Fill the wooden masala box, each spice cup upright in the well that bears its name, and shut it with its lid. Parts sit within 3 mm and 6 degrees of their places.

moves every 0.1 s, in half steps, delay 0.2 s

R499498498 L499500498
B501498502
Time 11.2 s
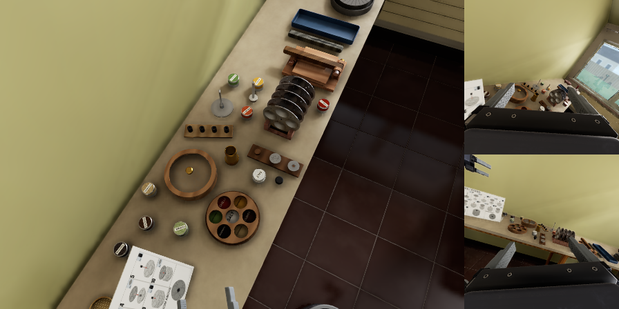C564 R647706293411510544538462585110e665647223 L474674252482508598589459520110e510640127

B504492506
B509485511
R502502504 B514477517
B519470523
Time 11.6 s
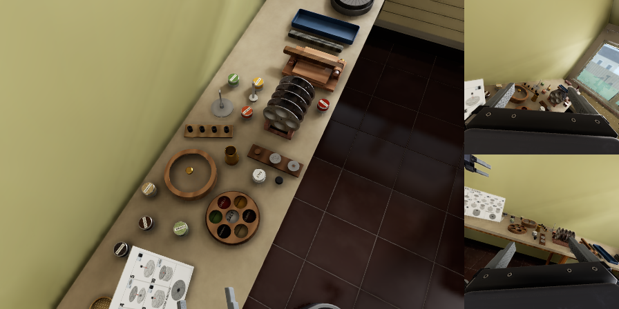C564 R647705295410510543537462585110e665646224 L474674252480508598589459521110e512640128

B523463529
B527457534
B530452537
B532448539
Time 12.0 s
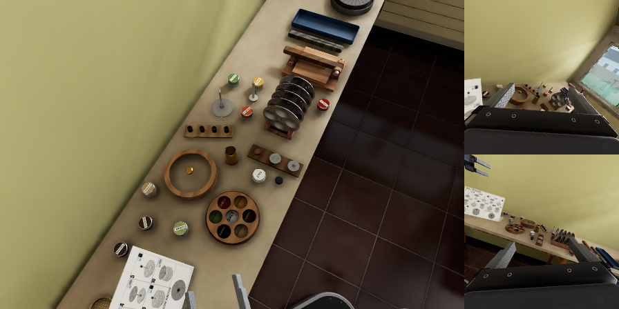C564 R648706314407510536530462588110e670647242 L478674258473508596587459528110e523640136

B534445543
B537442546
B538441546
B538441546
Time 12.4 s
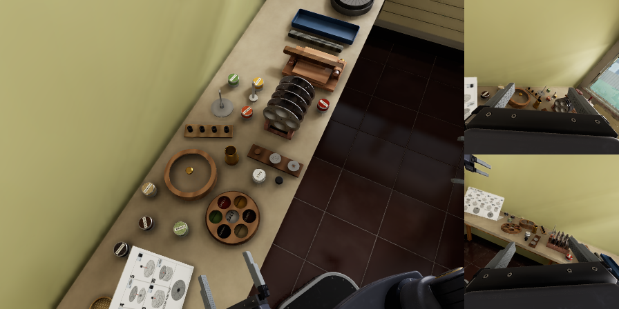C564 R646706345403509524519462591110e677647275 L484674268462508592583459538110e543640152

B538441546
B536443545
B535444544
B533448540
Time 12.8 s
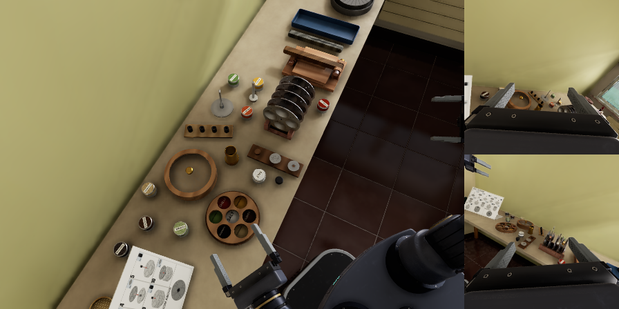C564 R638706379401509511506462592110e679647314 L489674281449508586577459549110e564640173

B529454536
B526458533
B522463529
B518471522
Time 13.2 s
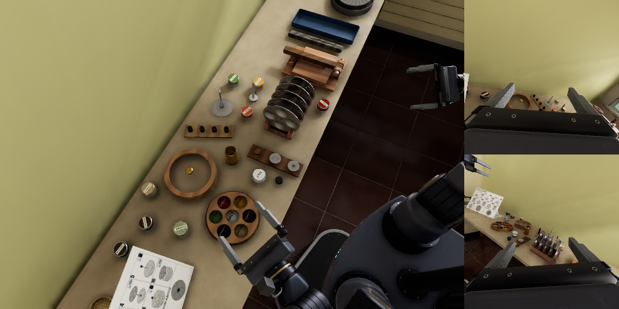C564 R628706406400510499495462593110e676646348 L492674292439508579570459558110e579640194

B514478517
B509485512
B504493505
B504494504
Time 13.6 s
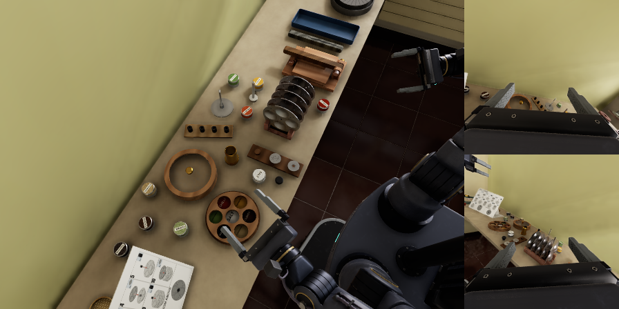C564 R622706421401510493489462592110e672646368 L492674298435508575567459563110e587640208

B509486510
B517473518
B525462525
B530455530
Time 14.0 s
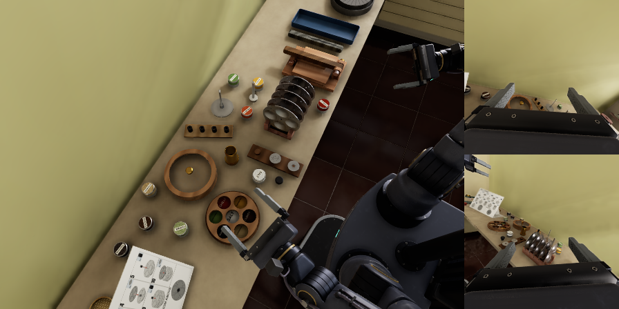C564 R619705425401510490487462592110e671647374 L493674299433508574565459564110e589640212

B533452533
B532453533
B528459529
B523466524
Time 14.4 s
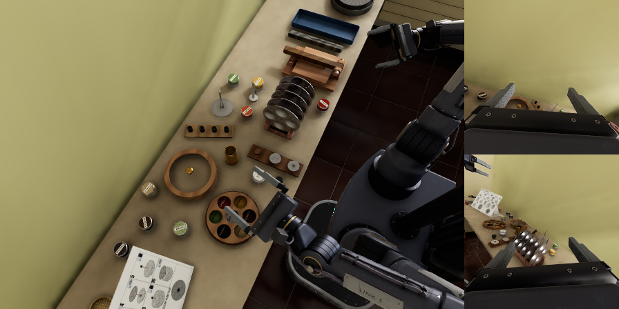C564 R607706450402509481479462590110e664647400 L493674313426508567559459570110e596640232

B515477516
B507489507
hold
hold
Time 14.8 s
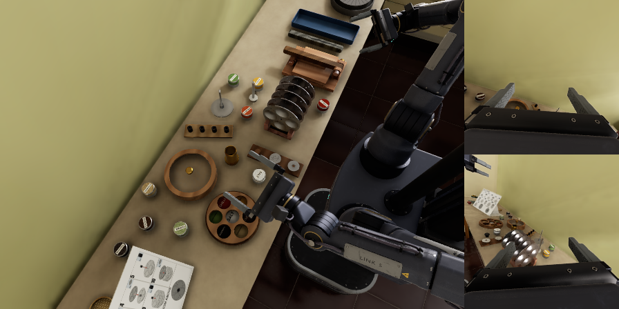C564 R597706465404510475473463589110e656646421 L491675321422508562554459573110e601640249

hold
hold
hold
hold
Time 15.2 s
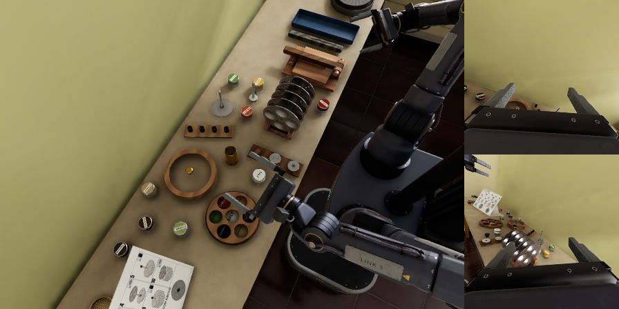C564 R597706464404510475474462589110e656646422 L492674320422508562555459573110e601640249

hold
R497516490497502495497
R493538483496506488490
R487562475493508483500
R485578467491510480482
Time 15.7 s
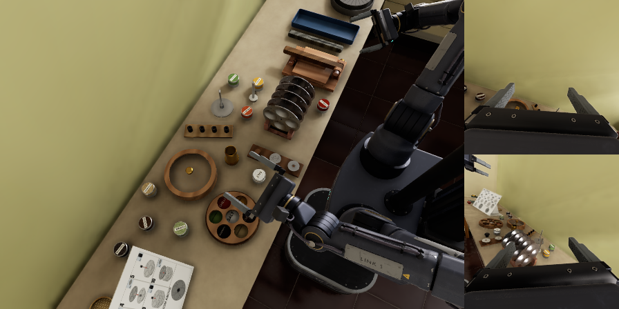C564 R597707464404511476473463589110e656646422 L492674320422508562555459573110e601640249

R485590463490510476500
R484594461489510472492
R483598459489510472500
R482598458489508472492
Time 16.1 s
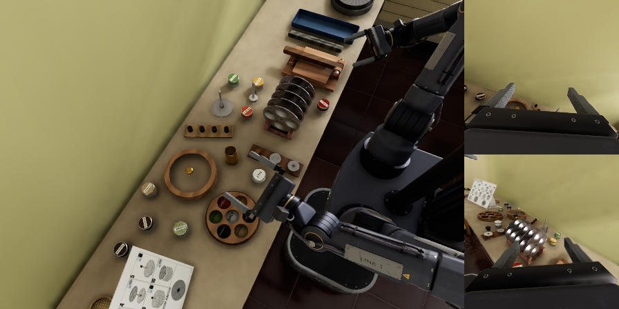C564 R594723458404523481475473593092e655647423 L492674320422508562555459573110e601640249

R485598458487508471500e508522523
R485598458487508471493e510528527
R487594459489506472500e506532533
R487584464491504475497
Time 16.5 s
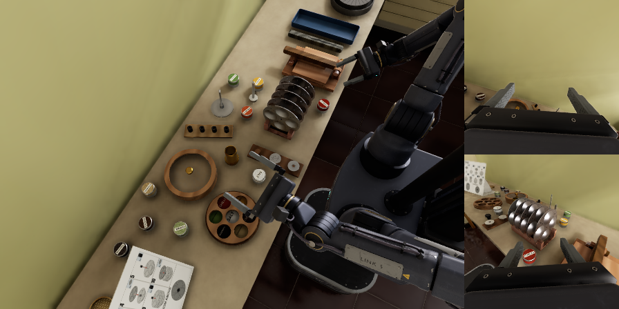C564 R590745449410541485477486596076e656650427 L492674320422508562555459573110e601640249

R490564473491504480500
R493546479494504485500
R493528488498502492500
R492516493
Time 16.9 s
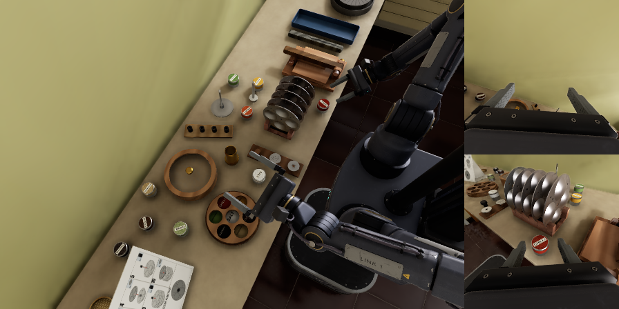C564 R587764441418556484480499598066e657659435 L492674320422508562555459573110e601640249

R495508498
hold
hold
hold
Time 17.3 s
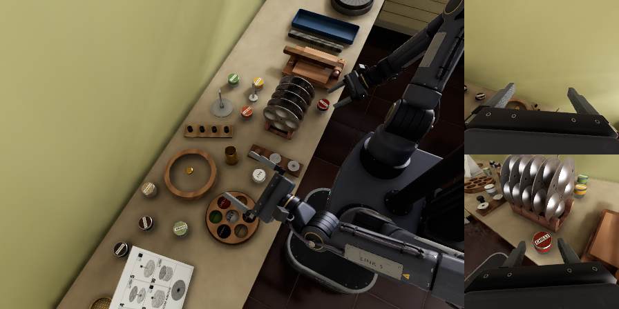C564 R586768440419557484481500598066e657661437 L492674320422508562555459573110e601640249

hold
R483516498
R468534495
R467538493
R474532494
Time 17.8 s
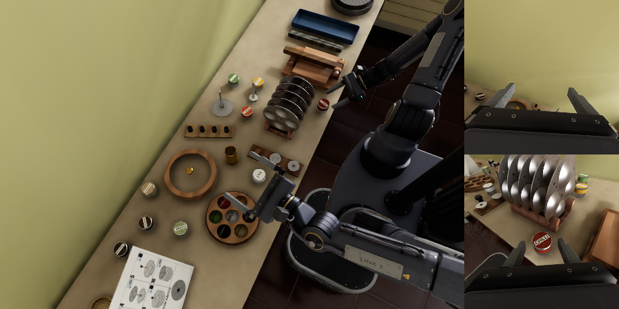C564 R583770440419557484481500598066e657662438 L492674320422508562555459573110e601640249

R486518496499500498500
hold
hold
R502500499500500500477
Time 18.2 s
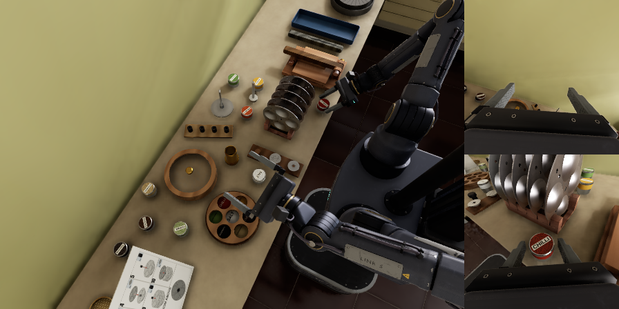C564 R579776439420558484481500598066e658671444 L492674320422508562555459573110e601640249

hold
hold
R499498498
hold
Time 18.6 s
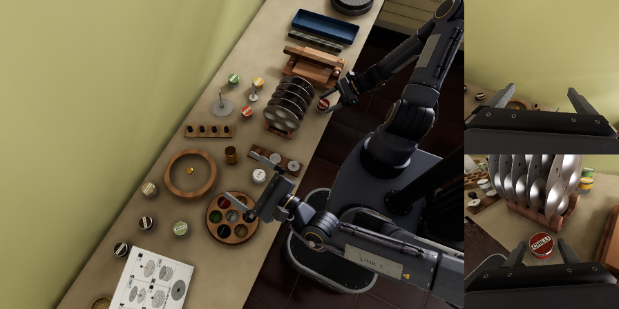C564 R579776439420557484481500598064e658671444 L492674320422508562555459573110e601640249

hold
hold
R500498500500500500492
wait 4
R501498497
hold
hold
hold
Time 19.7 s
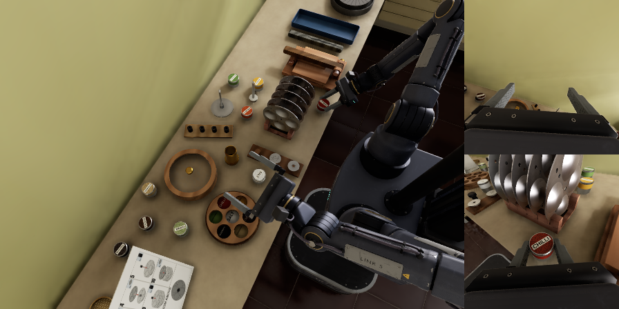C564 R579776439420558484481500598049e658671444 L492674320422508562555459573110e601640249

R501478497
R501452497
R499426498501498502500
R499406498501496502500
R501394497500496500500
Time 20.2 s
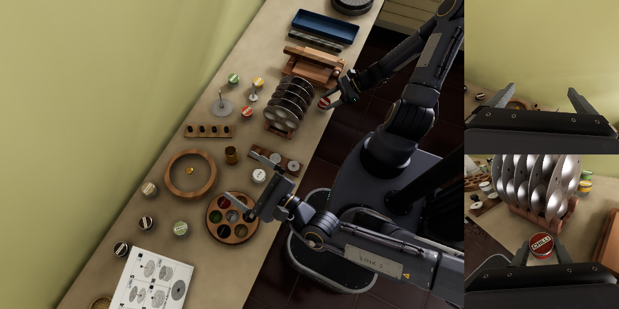C564 R579771439420558484481500598049e656665441 L492674320422508562555459573110e601640249

R499388498
R499388498498496501500
R494386497
R474396489501494502500
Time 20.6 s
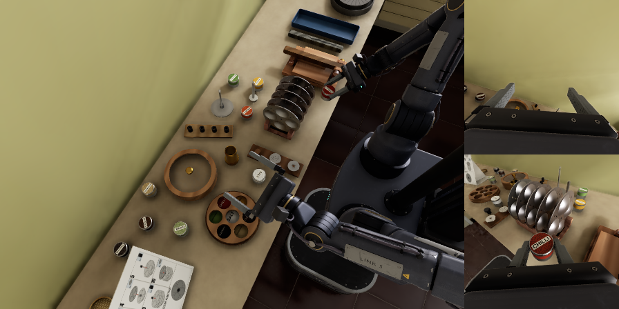C564 R579750439420558483479500598049e648645425 L492674320422508562555459573110e601640249

R449410482501492502500
R422442474499492503500
R405472467499492503500
R400490461500492500500
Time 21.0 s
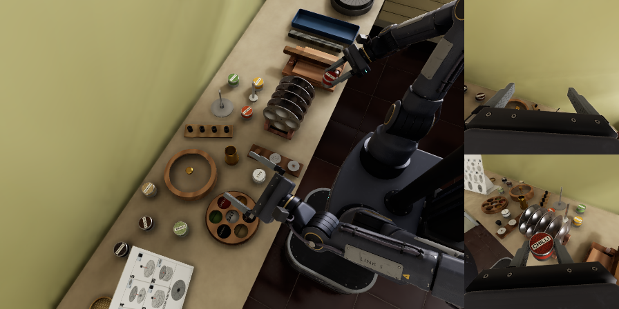C564 R574728436421558479474500597049e639632404 L492674320422508562554459573110e601640249

R399496456500492500500
R398500450501492502500e504528563
R402500448501492502500e497534572
R406498444500492500500
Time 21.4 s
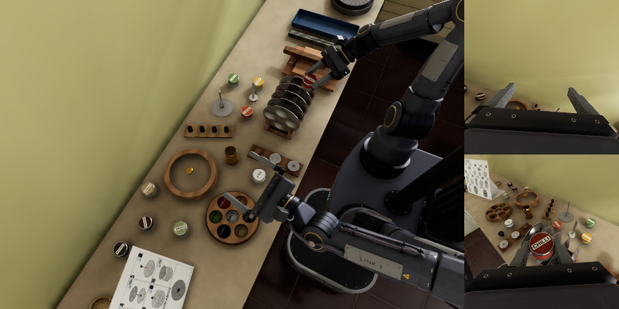C564 R552724428423558474468501595049e639634408 L492674320422508562555459573110e601640249

R409498435500492500500
R410500430500492500500
R416500427501492502500
R419500421501492502500
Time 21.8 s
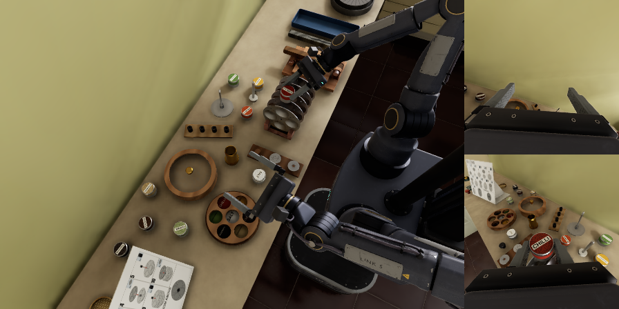C564 R532724416425558469462501592049e635641423 L492674320422508562555459573110e601640249

R423500416500494500500
R429500413500494500500
R434500411500494500500
R438502409500494500500
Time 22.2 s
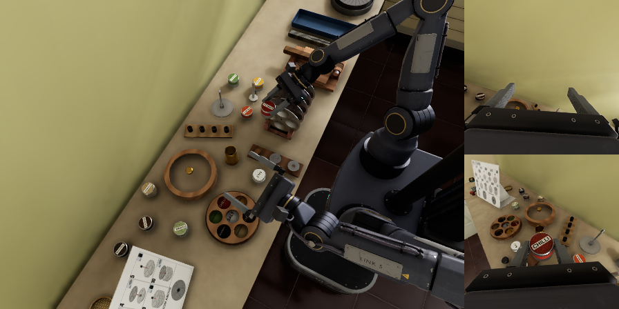C564 R512724397427558464456501590049e616645429 L491674320422508562554459573110e601640249

R441502402500494500500
R445500402500494500500
R446500399501494502500
R449498400501494502500
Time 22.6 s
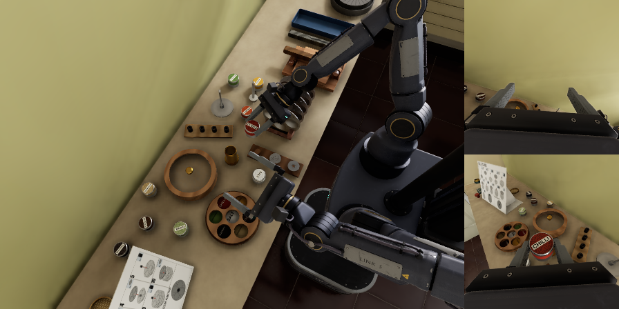C564 R500724379428558461452501588049e602646426 L491675320422508562554459573110e601640249

R450498402500494500500
R450498402500494500500
R450502402500494500500
R453512407
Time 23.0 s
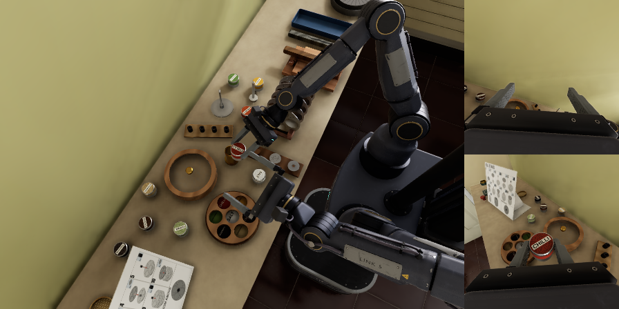C564 R488724358430558457448501586049e586645413 L491675320422508562554459573110e601640249

R459528420501496502500
R472548443501494502500
R483564464
R492568486498498501500
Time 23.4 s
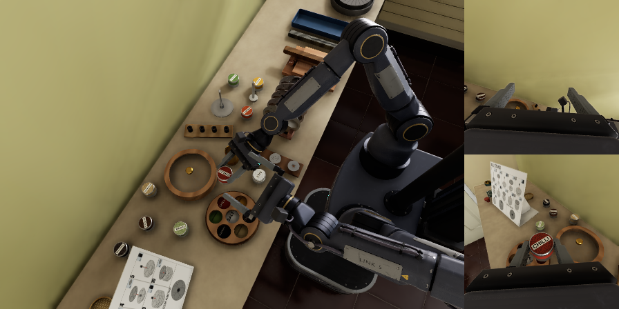C564 R477727338432558455445500584049e572648398 L491675320422508562554459573110e601640249

R500568496498498501500
R503568501
R504566500500498500500
R503568501500498500500e471568527
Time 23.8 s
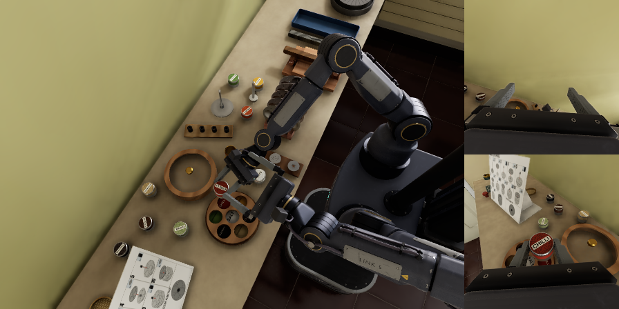C564 R474742333433558453443501582049e561662403 L491675320422508562554459573110e601640249

R503564501e474568523
R504562500500498500500e477566521
R502552499e483554516
R499538498e487540505
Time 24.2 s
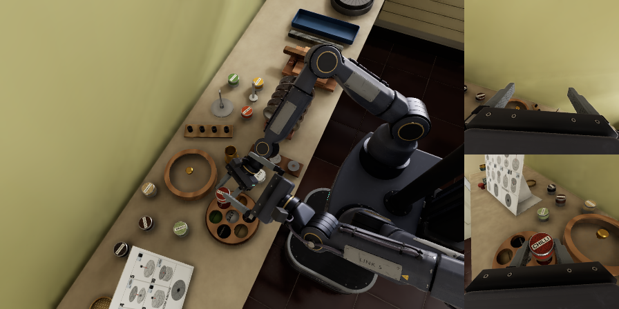C564 R474757333434558453442500582049e555677409 L491675320422508562554459573110e601640249

R495520496e491524500
R498508496e495512498
R499504498e496508497
R500500500e499502498
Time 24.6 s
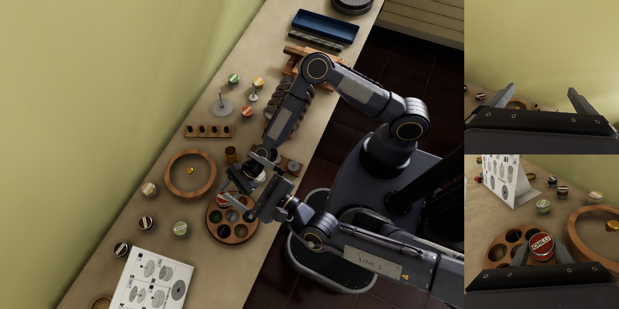C564 R474765332434558452442500581049e552686411 L491675320422508562554459573110e601640249

Re499500498
hold
hold
hold
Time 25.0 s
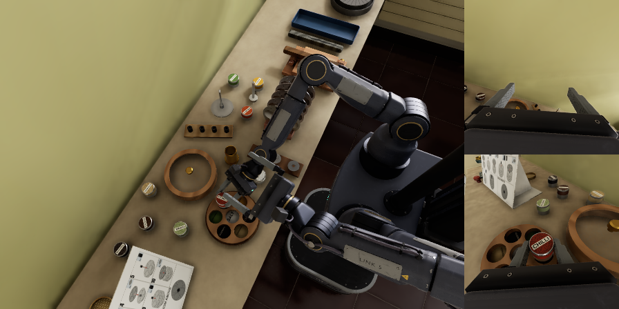C564 R473766332434558452442500581049e551687410 L491674320422508562555459573110e601640249

hold
hold
R504496503
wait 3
R503510501
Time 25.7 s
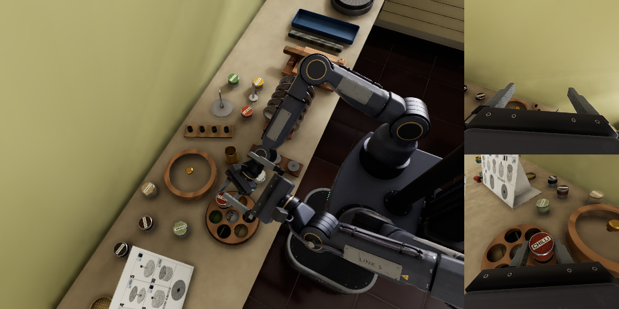C564 R473766332434558452442500581049e551687411 L491675320422508562555459573110e601640249

R504520503
R504524503
R503522501
R503520501
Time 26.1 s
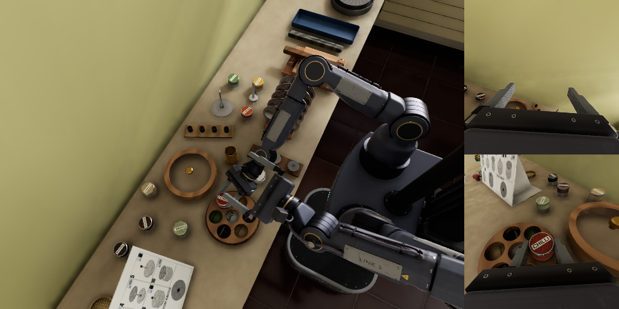C564 R473769332434558452442500581049e551689411 L491675320422508562555459573110e601640249

R503520501
R503510501
hold
hold
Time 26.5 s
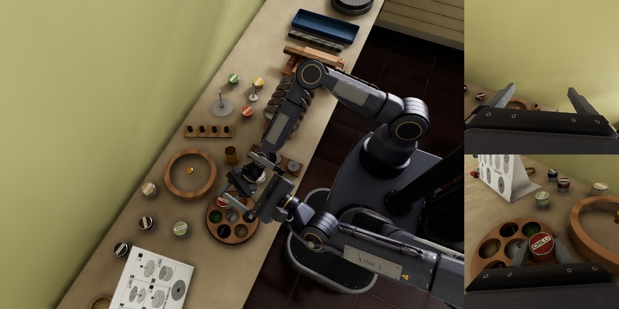C564 R473774332434558452442500581049e550695412 L491675320422508562555459573110e601640249

R503500501500500500516
hold
hold
hold
hold
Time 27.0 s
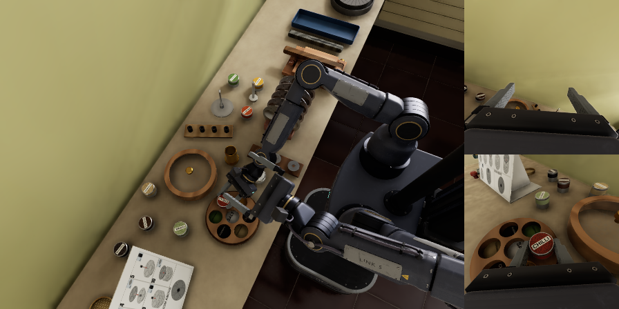C564 R473774332434558452442501581051e550696413 L491675320422508562555459573110e601640249

hold
R506486503
R512468510
R516442512
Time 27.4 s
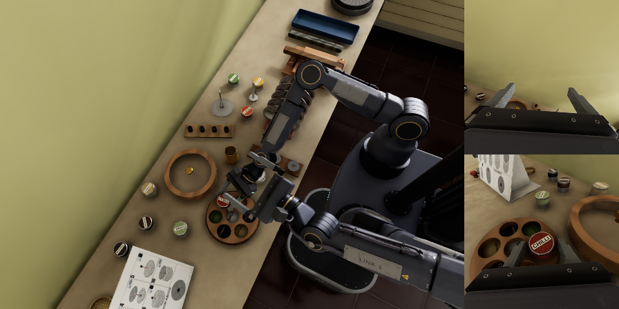C564 R474774332434558452442501581065e550695413 L491675320422508562555459573110e601640249

R512416514500502500500
R509406529500504500500
R510412556500506500500
R509428584500508500500
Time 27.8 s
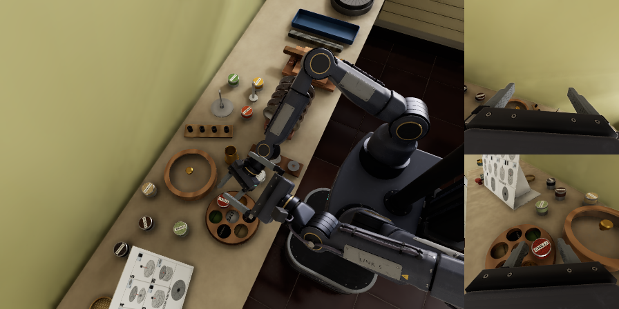C564 R476758336433558453443500582065e556679413 L491675320422508563555459573110e601640249

R510450599500508500500
R511466610500510500500
R511478614500510500500
R510488612500508500500
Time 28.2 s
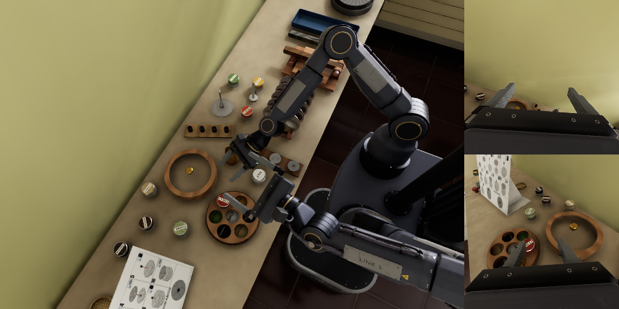C564 R478746354431558457448500585065e565668419 L491675320422508563555459573110e601640249

R511494614500508500500
R512496612500508500500
R511498614500510500500
R511500619500510500500
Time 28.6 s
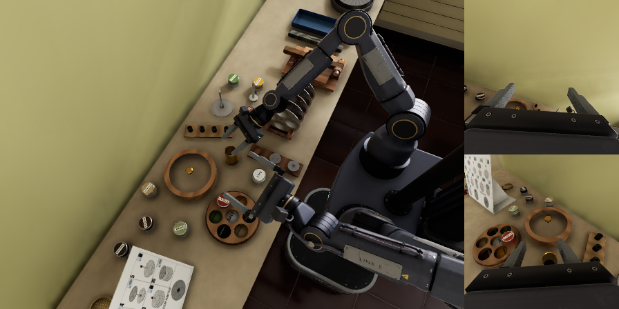C564 R480744378428558461453501588065e577665430 L491675320422508563555459573110e601640249

R512500616501508502500
R510498617501508502500e543510534
R511498614500508500500e536512529
R511498614500510500500
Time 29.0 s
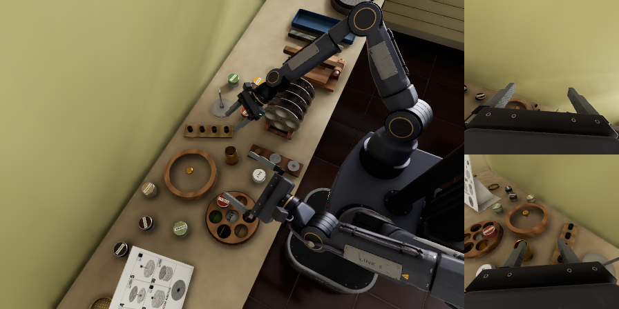C564 R482744404425558466459500591065e587666438 L491675320422508563555459573110e601640249

R511500614500510500500
R510500612500508500500
R511500614500508500500
R512502612500508500500
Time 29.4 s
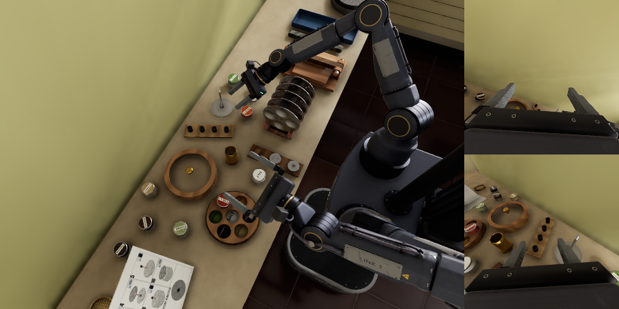C564 R484744429423558471465501594065e595668443 L491674320422508563555459573110e601640249

R511506610500510500500
R511512601501510502500
R510516599501508502500
R509526593500508500500
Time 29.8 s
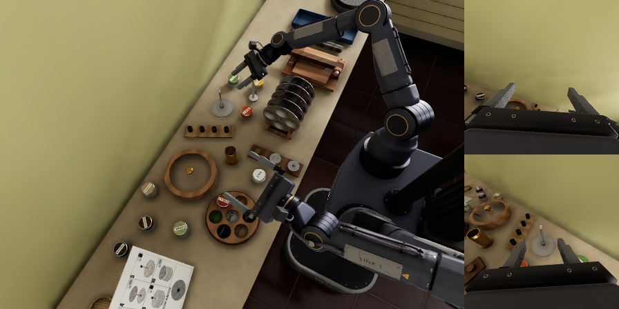C564 R487745453422558476471501596065e597672447 L491674320422508562555459573110e601640249

R509536584500508500500
R508546570500508500500
R508556557501506502500
R505558538501506502500
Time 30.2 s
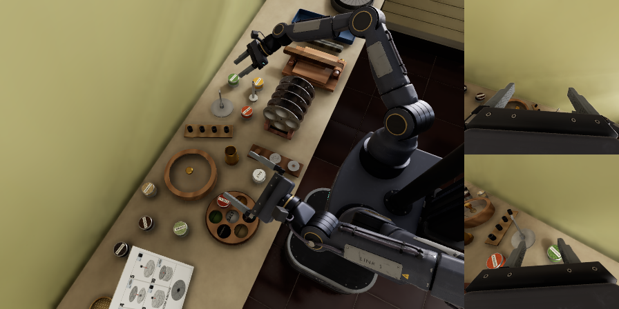C564 R489754474420557481477501597065e596683452 L491674320422508562555459573110e601640249

R501556520e496552514
R498542505
R496526500502502499500
R495508498
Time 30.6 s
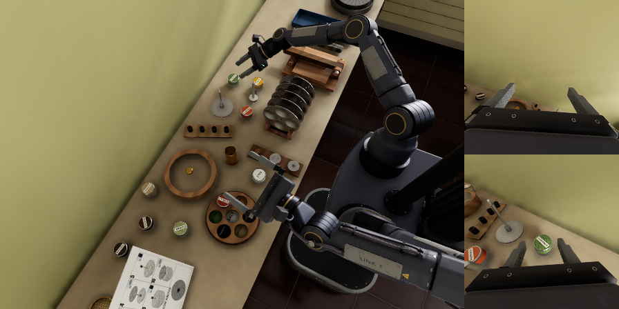C564 R489766480420557483480501598065e595694455 L492674320422508562555459573110e601640249

hold
R501498497
hold
hold
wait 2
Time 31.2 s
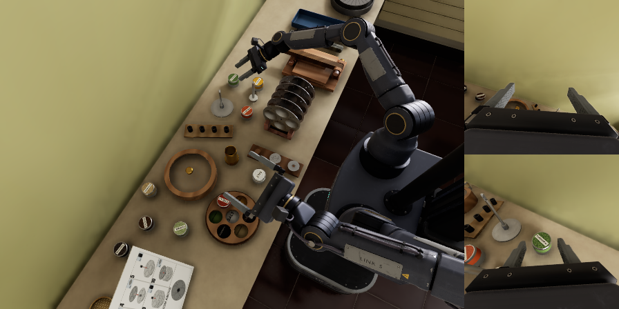C564 R488767480420557484480500598065e594695454 L492674320422508562555459573110e601640249

R501498497
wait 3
R486516494
R472534490
R469538489
R478532493
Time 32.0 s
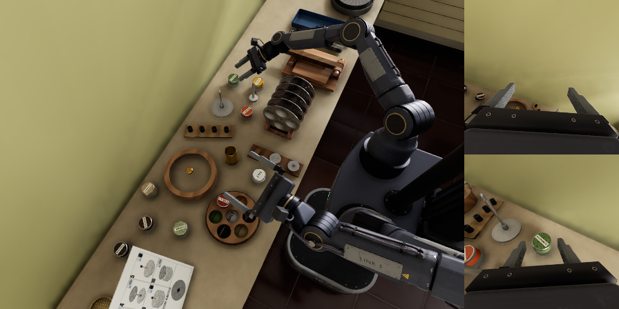C564 R487768479420557484480500598065e593696454 L492674320422508562555459573110e601640249

R489518497
hold
hold
R501498497500500500478
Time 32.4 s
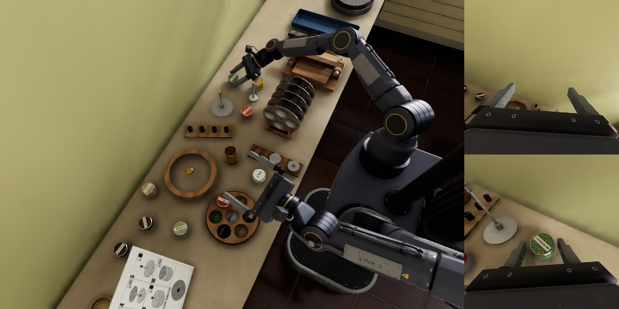C564 R482776478420557484480500598065e588703453 L491674320422508562555459573110e601640249

hold
hold
hold
hold
hold
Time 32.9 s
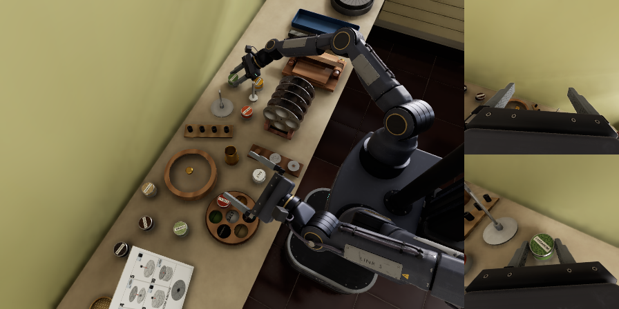C564 R482775478420557484480500598050e588703453 L491674320422508562555459573110e601640249

hold
R502498499500500500490
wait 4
R504478498
R503454496500498500500
R502426490500496500500
R504410478500494500500
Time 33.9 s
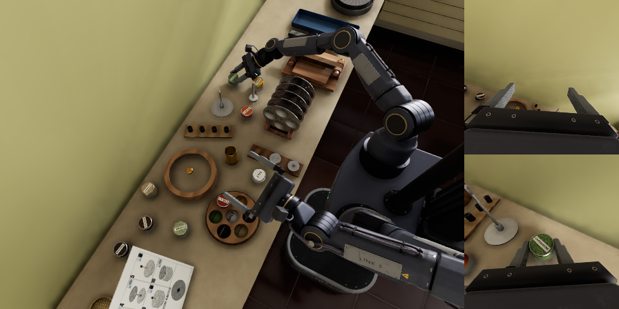C564 R482773478420557484480500598049e588702453 L491675320422508562555459573110e601640249

R505400463500492500500
R508406448500490500500
R510414429500488500500
R511428415500486500500
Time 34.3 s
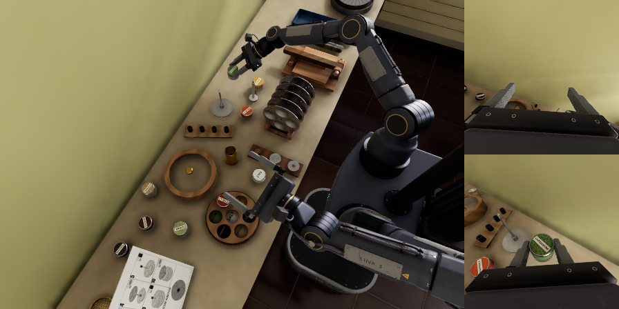C564 R483754472421558480476500597049e590688451 L492674320422508562555459573110e601640249

R511444401498486501500
R511460394498486501500e524456485
R514476390500488500500
R516486390500488500500
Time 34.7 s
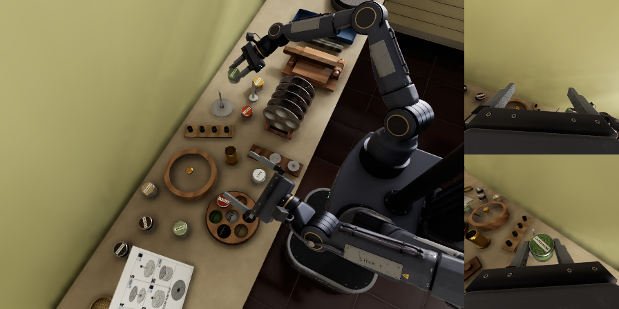C564 R485740453423557472467501594049e595672446 L491674320422508562555459573110e601640249

R513492389500486500500
R511496390500488500500
R509498389500488500500
R507498385500486500500
